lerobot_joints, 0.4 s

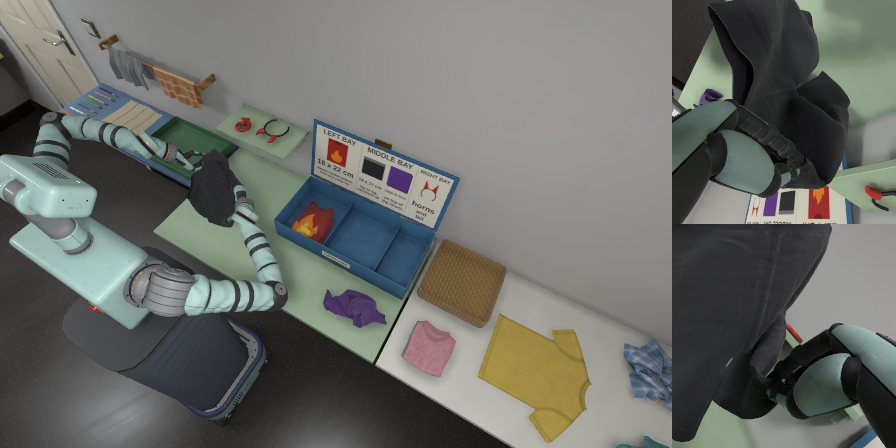R joints 33 37 -46 108 34 -36 35, 486 -21 289, 41 40 -82, 58 58 57, 0, tips 14 39 102, 18 49 106, 3 44 104. L joints 79 66 -73 126 73 -58 -64, 484 107 431, 95 -18 -25, 31 51 80, 0, tips 12 -38 102, 18 -45 106, 1 -43 103. Torso joints 423. Base. Camera -83 -767 1385, 48 28 -83, 51 -86 1
{"right_j1.pos": 32.8, "right_j2.pos": 37.0, "right_j3.pos": -45.8, "right_j4.pos": 108.4, "right_j5.pos": 34.0, "right_j6.pos": -35.9, "right_j7.pos": 34.9, "right_grip.pos": 0, "right_thumb_x.pos": 14.1, "right_thumb_y.pos": 38.9, "right_thumb_z.pos": 102.1, "right_index_x.pos": 18.4, "right_index_y.pos": 49.2, "right_index_z.pos": 106.2, "right_middle_x.pos": 3.2, "right_middle_y.pos": 43.6, "right_middle_z.pos": 103.9, "left_j1.pos": 79.0, "left_j2.pos": 66.4, "left_j3.pos": -73.2, "left_j4.pos": 125.9, "left_j5.pos": 73.2, "left_j6.pos": -58.2, "left_j7.pos": -64.2, "left_grip.pos": 0, "left_thumb_x.pos": 12.0, "left_thumb_y.pos": -37.5, "left_thumb_z.pos": 102.2, "left_index_x.pos": 18.5, "left_index_y.pos": -44.6, "left_index_z.pos": 105.6, "left_middle_x.pos": 1.5, "left_middle_y.pos": -43.0, "left_middle_z.pos": 103.4, "t1.pos": 422.9, "forward.pos": 0.0, "left.pos": 0.0, "turn_left.pos": 0.0}

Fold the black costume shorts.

{"right_j1.pos": 32.6, "right_j2.pos": 36.3, "right_j3.pos": -46.1, "right_j4.pos": 107.0, "right_j5.pos": 33.4, "right_j6.pos": -34.8, "right_j7.pos": 34.3, "right_grip.pos": 0, "right_thumb_x.pos": 17.0, "right_thumb_y.pos": 62.0, "right_thumb_z.pos": 88.7, "right_index_x.pos": 16.3, "right_index_y.pos": 26.5, "right_index_z.pos": 94.7, "right_middle_x.pos": 4.0, "right_middle_y.pos": 35.9, "right_middle_z.pos": 99.7, "left_j1.pos": 81.9, "left_j2.pos": 65.6, "left_j3.pos": -73.6, "left_j4.pos": 124.0, "left_j5.pos": 78.7, "left_j6.pos": -59.5, "left_j7.pos": -66.9, "left_grip.pos": 0, "left_thumb_x.pos": 17.0, "left_thumb_y.pos": -61.7, "left_thumb_z.pos": 88.4, "left_index_x.pos": 15.8, "left_index_y.pos": -23.7, "left_index_z.pos": 94.2, "left_middle_x.pos": 3.8, "left_middle_y.pos": -36.1, "left_middle_z.pos": 99.4, "t1.pos": 422.9, "forward.pos": 0.0, "left.pos": 0.2, "turn_left.pos": 0.0}
